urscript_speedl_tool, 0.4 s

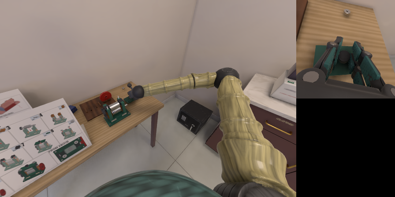R -143 522 665, -36 63 69, 89 0 46, 25. Camera 1360, 0 65 76, 100 0 0

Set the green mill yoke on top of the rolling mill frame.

speedl(in_tool([0.156, -0.029, -0.153, 0.00, 0.00, 0.00]), a=5)
rq_move(223)
